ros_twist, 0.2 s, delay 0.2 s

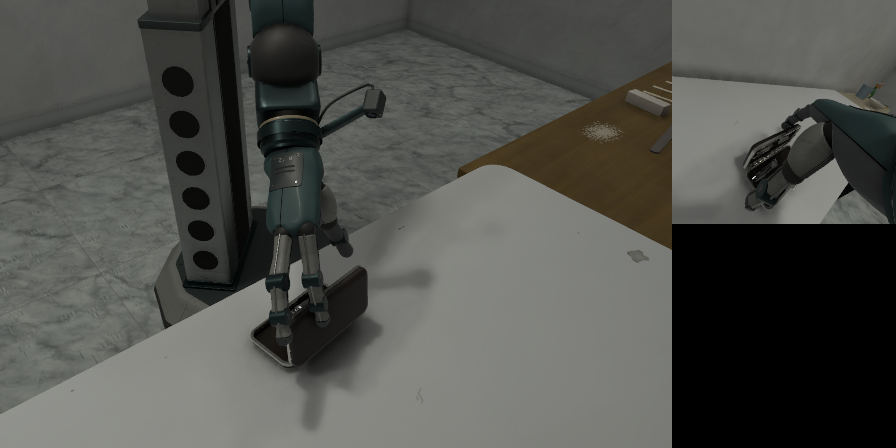R 243 -711 63, 32 -20 -93, -15 -97 16, 96, tips 20 -21 119, 21 95 126, 5 143 108. Camera 275 -1113 451, -5 79 -61, 100 8 3

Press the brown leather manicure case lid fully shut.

twist: {linear: {x: -0.022, y: 0.015, z: 0.007}, angular: {x: 0.24, y: 0.25, z: 0.19}}
gripper: {position: 0.096}
thumb: {thumb_x: 0.000, thumb_y: 0.000, thumb_z: 0.000}
index: {index_x: 0.000, index_y: 0.000, index_z: 0.000}
middle: {middle_x: 0.000, middle_y: 0.000, middle_z: 0.000}
